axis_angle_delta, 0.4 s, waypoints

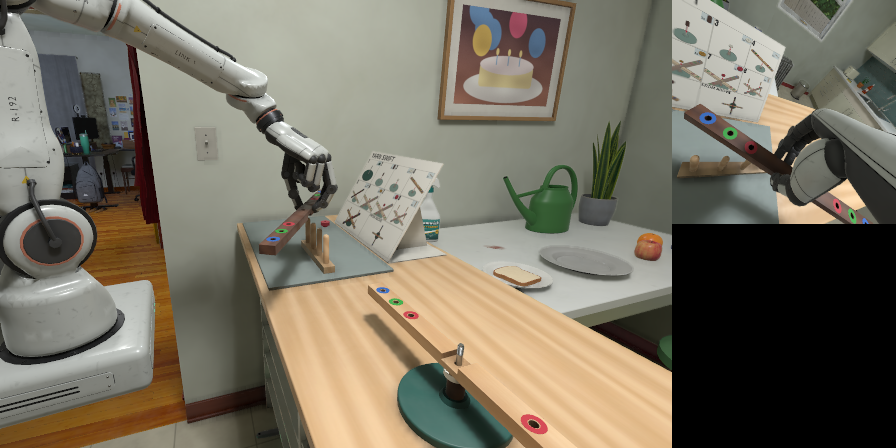R 546 106 179, 0 1 -100, 81 -59 -1, 24, tips 21 43 176, 33 88 178, 8 88 177, -14 61 79, -31 60 72. Base. Camera 247 -666 367, 42 86 -28, 90 -43 1

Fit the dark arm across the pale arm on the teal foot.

position: 0.4 -15.3 -0.7; rotation: -0.05 0.04 -1.00 14.3; gripper: 0.9; thumb: 0.4 3.6 -1.4; index: -0.3 -2.0 -0.7; middle: -0.1 -1.8 -0.8; ring: 0.0 0.0 0.0; little: 0.1 0.0 0.0
base: 0.0 0.0 0.0
